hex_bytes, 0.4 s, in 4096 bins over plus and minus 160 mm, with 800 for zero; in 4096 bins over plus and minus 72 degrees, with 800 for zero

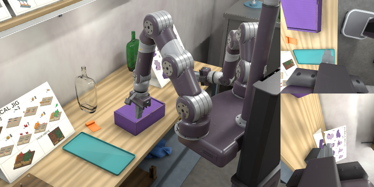R 282 937 1683, -79 22 57, -18 -98 13, 0. L -15 910 1256, -7 99 8, 67 10 -73, 0. Base. Camera 1882, 0 53 85, 100 1 0

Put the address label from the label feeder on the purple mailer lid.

C1A82C8F180B7CA80AFF87FC801800800800800FEE800800800
